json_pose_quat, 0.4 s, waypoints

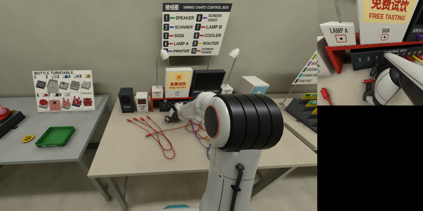R 709 44 2, 26 44 -86, 86 -52 0, 13, tips 24 42 155, 24 91 157, 9 62 105, -14 57 94, -30 55 85. Base. Head -3 37. Camera 28 152 622, 80 -4 -60, -5 -100 0
{"arm": {"position": [0.709, 0.044, 0.002], "rotation": [0.131, -0.839, -0.474, -0.231], "gripper": 0.013, "thumb": [0.024, 0.042, 0.155], "index": [0.024, 0.091, 0.157], "middle": [0.009, 0.062, 0.105], "ring": [-0.014, 0.057, 0.094], "little": [-0.030, 0.055, 0.085]}, "base": [0.000, 0.000, 0.000], "head": [-0.051, 0.644]}

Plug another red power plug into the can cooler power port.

{"arm": {"position": [0.709, 0.044, -0.004], "rotation": [0.128, -0.839, -0.475, -0.234], "gripper": 0.014, "thumb": [0.025, 0.042, 0.155], "index": [0.024, 0.092, 0.157], "little": [-0.030, 0.056, 0.084]}}
